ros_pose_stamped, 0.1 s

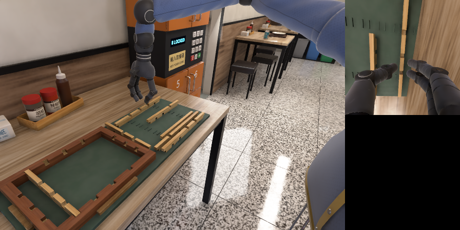R 809 -351 85, 7 -1 -100, 99 -11 7, 23, tips 0 -24 177, 15 22 178, -15 22 178. Base. Camera 344 367 489, 34 -79 -50, -91 -42 4
pose: {position: {x: 0.8085, y: -0.3513, z: 0.0846}, orientation: {x: 0.743, y: 0.668, z: 0.024, w: 0.027}}
gripper: {position: 0.0228}
thumb: {thumb_x: 0.0000, thumb_y: -0.0235, thumb_z: 0.1767}
index: {index_x: 0.0152, index_y: 0.0216, index_z: 0.1779}
middle: {middle_x: -0.0152, middle_y: 0.0221, middle_z: 0.1778}
base: {forward: 0.0000, left: 0.0000, turn_left: 0.000}

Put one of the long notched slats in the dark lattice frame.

pose: {position: {x: 0.8084, y: -0.3521, z: 0.0809}, orientation: {x: 0.743, y: 0.668, z: 0.024, w: 0.027}}
gripper: {position: 0.0225}
thumb: {thumb_x: 0.0000, thumb_y: -0.0240, thumb_z: 0.1760}
index: {index_x: 0.0152, index_y: 0.0217, index_z: 0.1779}
middle: {middle_x: -0.0152, middle_y: 0.0215, middle_z: 0.1778}
base: {forward: 0.0001, left: 0.0001, turn_left: 0.000}
